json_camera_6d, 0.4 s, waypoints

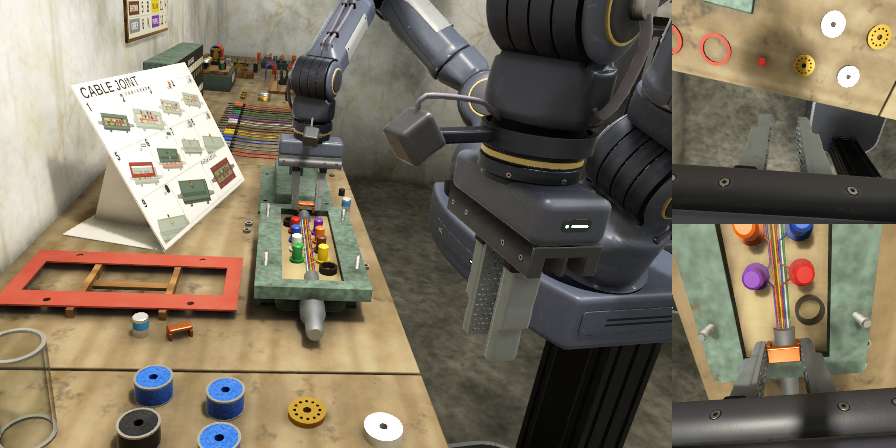R -54 -39 995, -9 92 38, -99 -5 -13, 30. L 113 77 395, -9 92 38, -24 -39 89, 23. Base. Camera 427, 9 -92 -38
{"right": {"position": [-0.054, -0.039, 0.995], "rotation": [0.099, 0.390, -0.916, -0.991, -0.049, -0.128], "gripper": 0.030}, "left": {"position": [0.113, 0.077, 0.395], "rotation": [-0.968, 0.012, -0.252, -0.237, -0.390, 0.890], "gripper": 0.023}, "base": [0.000, 0.000, 0.000]}

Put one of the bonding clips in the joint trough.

{"right": {"position": [-0.056, -0.039, 0.997], "rotation": [0.099, 0.390, -0.916, -0.991, -0.049, -0.128], "gripper": 0.019}, "left": {"position": [0.112, 0.077, 0.395], "rotation": [-0.968, 0.012, -0.252, -0.237, -0.390, 0.890], "gripper": 0.023}, "base": [0.000, 0.000, 0.000]}
